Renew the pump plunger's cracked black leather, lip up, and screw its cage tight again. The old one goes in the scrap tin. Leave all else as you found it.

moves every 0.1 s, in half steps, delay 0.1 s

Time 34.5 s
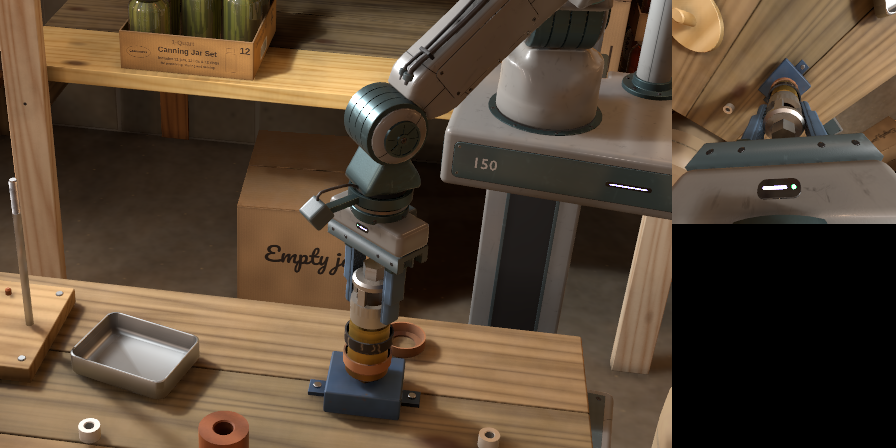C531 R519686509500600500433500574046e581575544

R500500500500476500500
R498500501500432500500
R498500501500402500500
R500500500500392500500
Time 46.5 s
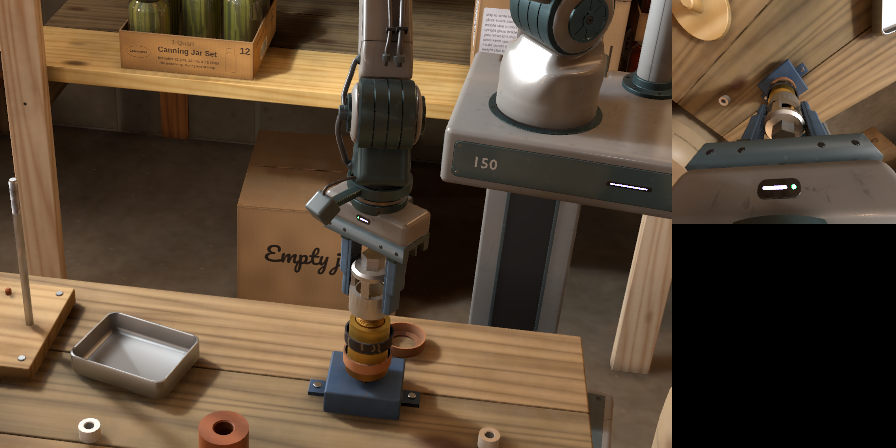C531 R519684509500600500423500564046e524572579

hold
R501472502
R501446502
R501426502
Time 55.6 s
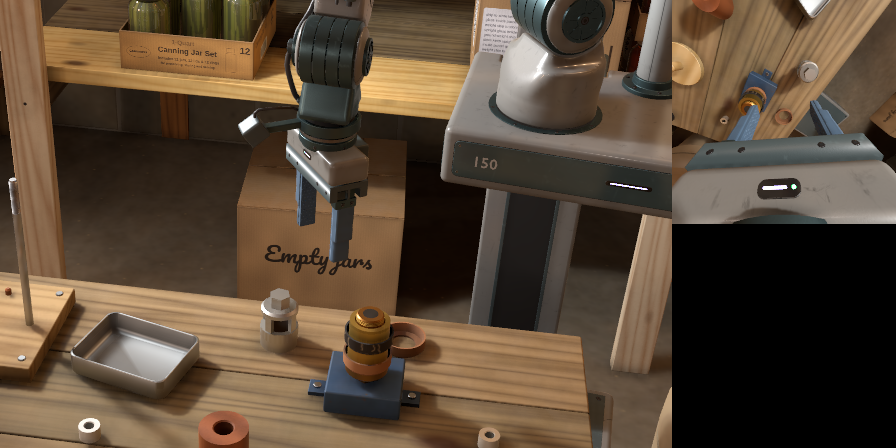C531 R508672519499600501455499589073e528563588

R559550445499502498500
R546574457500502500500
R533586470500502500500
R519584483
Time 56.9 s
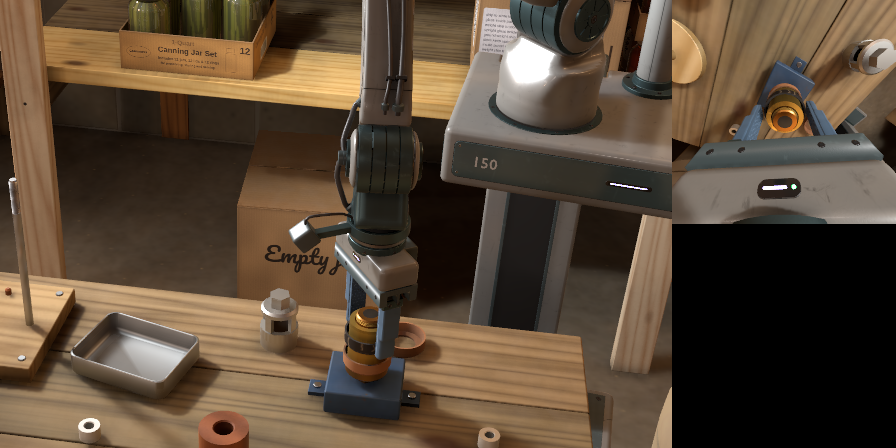C531 R519696509500600501456499590055e526576571

hold
R500484500
R501460502e503480521
R501436502
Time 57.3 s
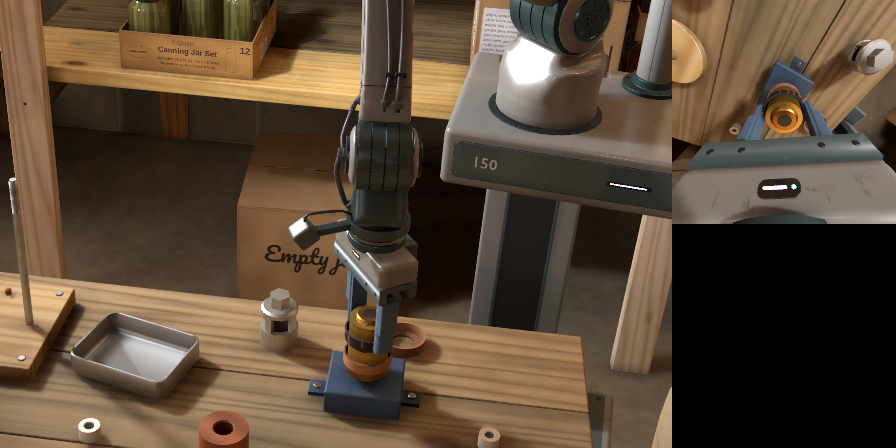C531 R519693509500600501456499590055e526574573

R501424502
R477436504
R439468510500502500500
R407500513
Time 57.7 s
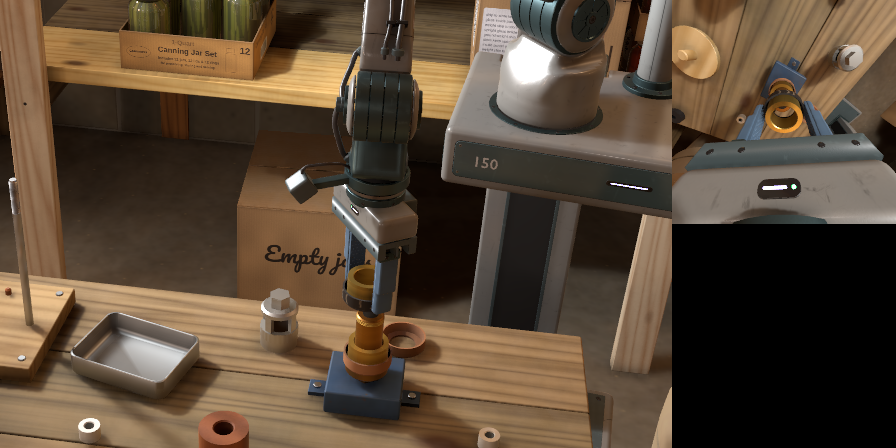C531 R514681510500600501456499590055e526570579

R396518516500502500500
R397524516500502500500
R399526515500504500500
R397528516
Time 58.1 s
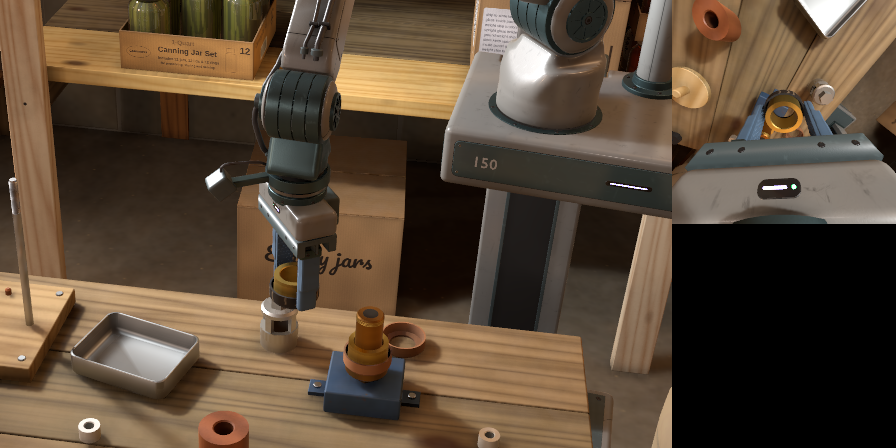C531 R492686513501600501458499591055e517578582

R398528517499504503500
R398528517
R400528517500502500500
R399532515500502500500
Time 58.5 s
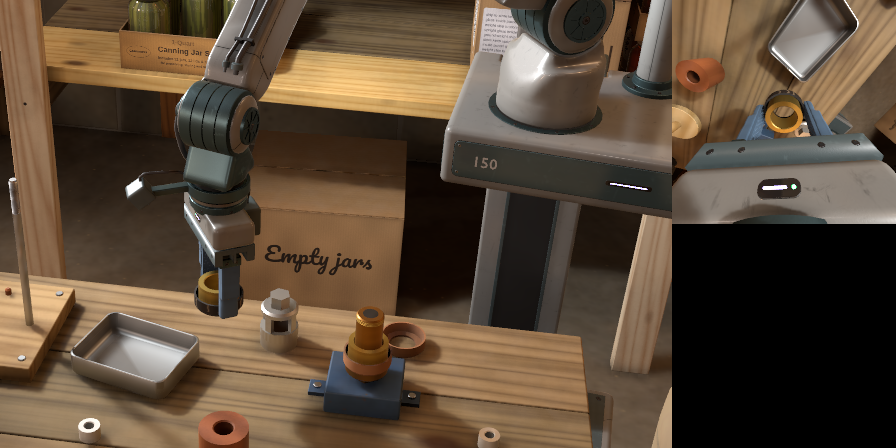C531 R470692517500600501460499592055e508590583

R399532515
R412528514499502503500
R432520511
R457512506
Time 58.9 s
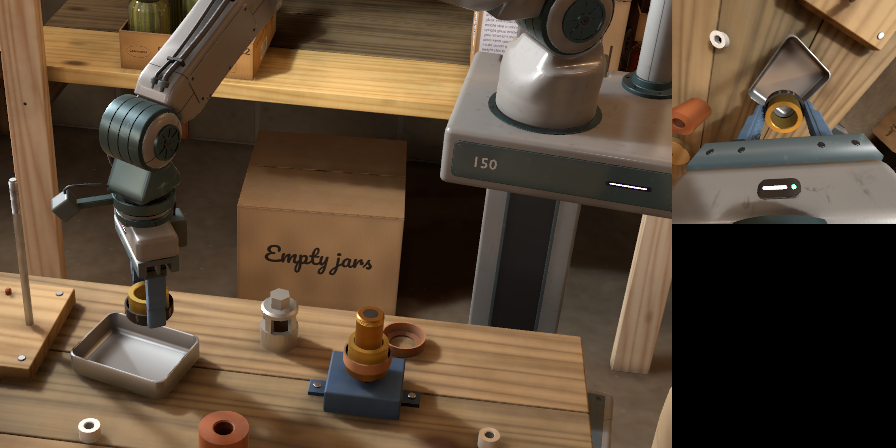C531 R451698520500600501461499592055e503604582

hold
hold
R502498499
hold
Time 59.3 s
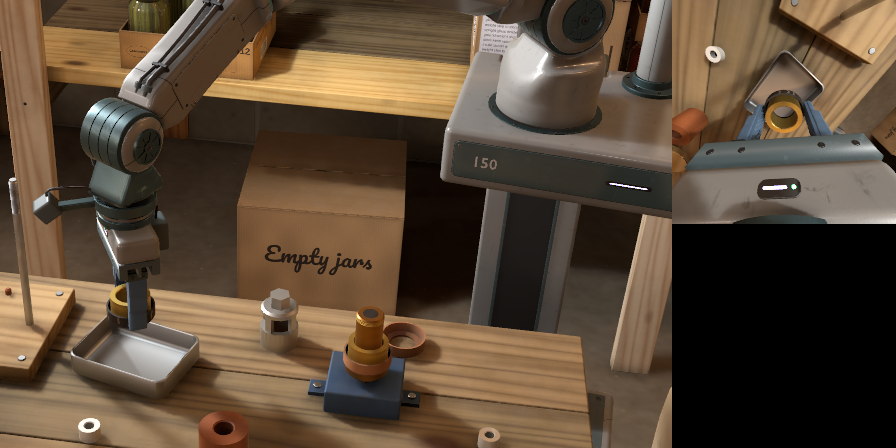C531 R449699520499600501461499592055e502606581

R502508499
R504522498
R505538496
R503546497
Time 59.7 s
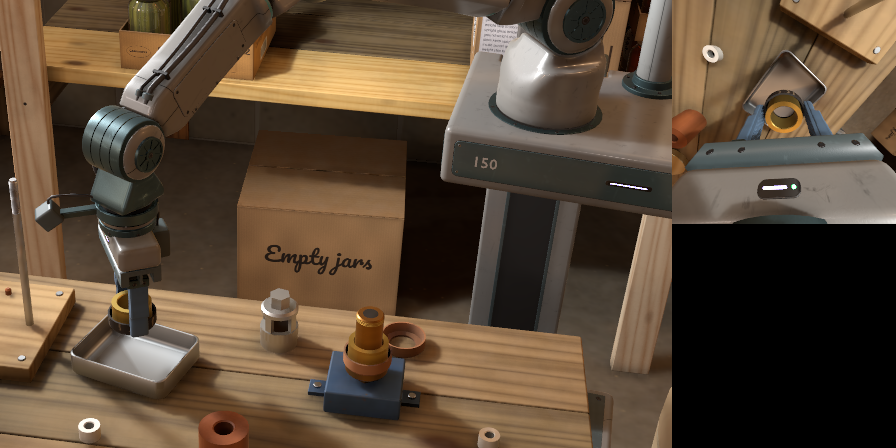C531 R450704520500600501461499592055e502609580

R502548499
R500548500500502500500
R500540500
R500530500
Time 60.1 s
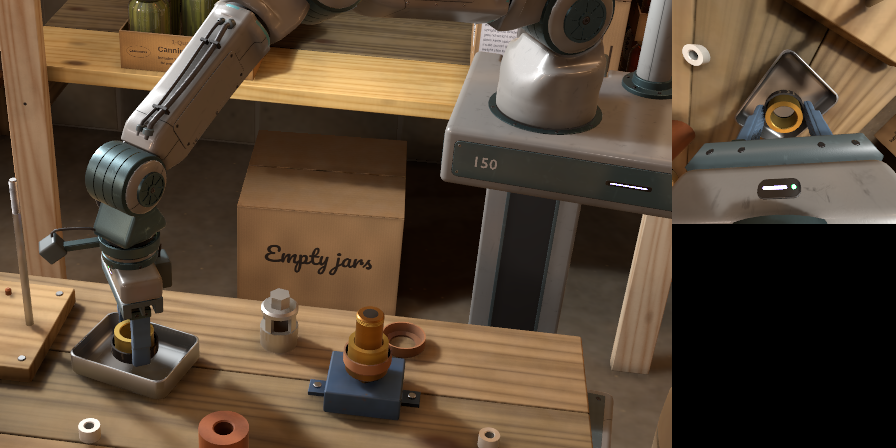C531 R450714519500600501462499592055e501615579

R500516500
hold
hold
R500500500500500500510
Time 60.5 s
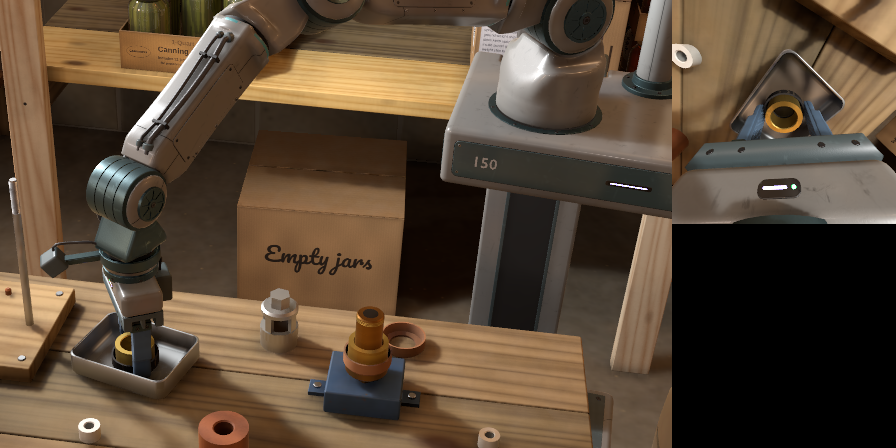C531 R450716519500600501462499592055e501617578

R500500500500500500508
hold
hold
R500496500
R501482502
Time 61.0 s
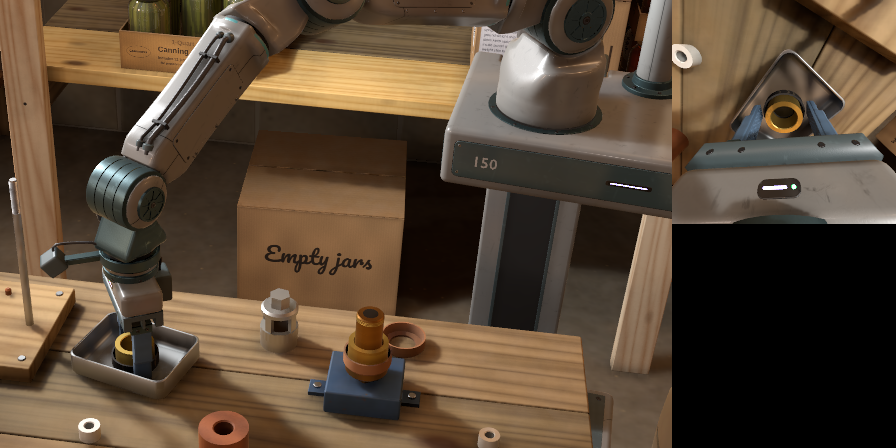C531 R450716519500600501462499592063e501617578

R503468501
R502474499
R500490500
hold
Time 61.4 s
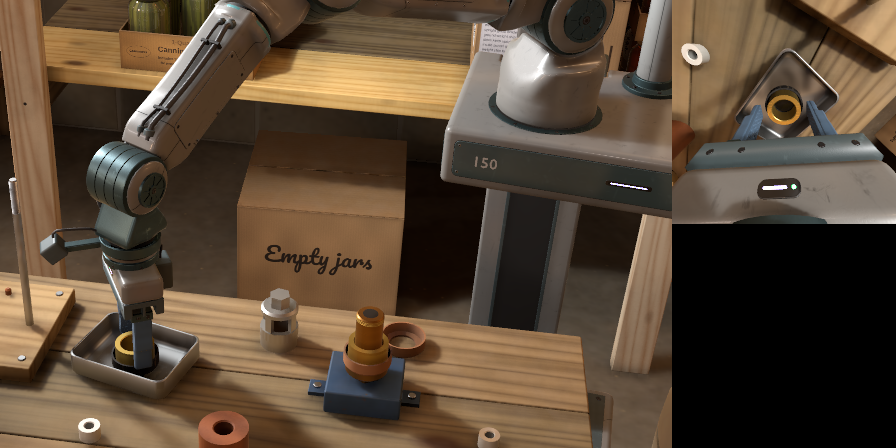C531 R450711519500600501462499592063e501613579

hold
R500500500500500500487
hold
hold
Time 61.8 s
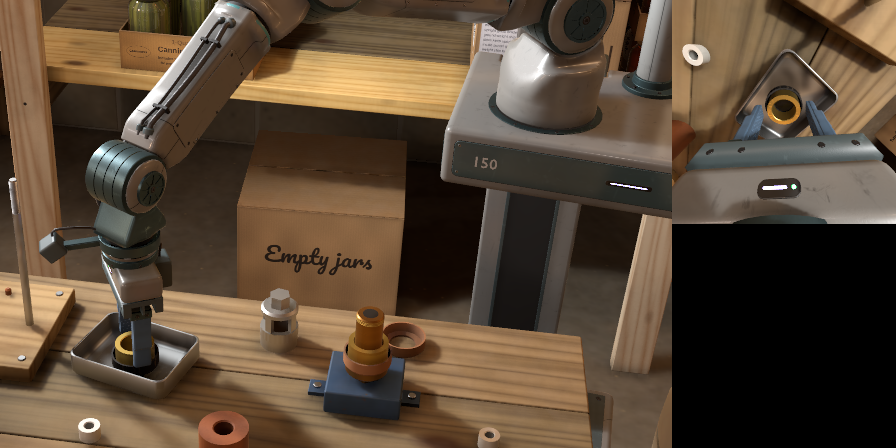C531 R450712519500600501462499592050e501614579

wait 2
R500508500
R500516500
R500514500
hold
